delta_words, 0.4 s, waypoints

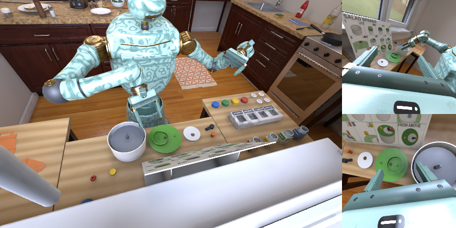R -47 521 425, 36 80 -48, -81 1 -59, 87. L 298 375 664, -68 7 -73, -73 -14 67, 110. Camera 1459, 6 75 66, 100 -8 0

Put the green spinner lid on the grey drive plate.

R right 44 down 64 cw 7 L right 0
